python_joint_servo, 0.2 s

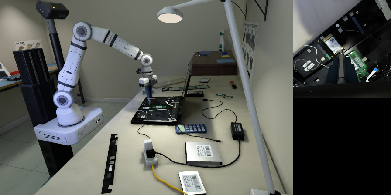R joints -28 21 105 0 54 -130, 504 235 92, 0 0 -100, 38 93 0, 11. Torso joints 325. Base. Camera 962 -798 505, -39 85 -35, 92 39 -9
arm.servo_j([-0.485, 0.372, 1.830, 0.003, 0.937, -2.271])
arm.gripper.move(0.011)
torso.move(0.325)
base.move(0.000, 0.000, 0.000)

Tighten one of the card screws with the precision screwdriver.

arm.servo_j([-0.490, 0.376, 1.823, 0.003, 0.942, -2.772])
arm.gripper.move(0.000)
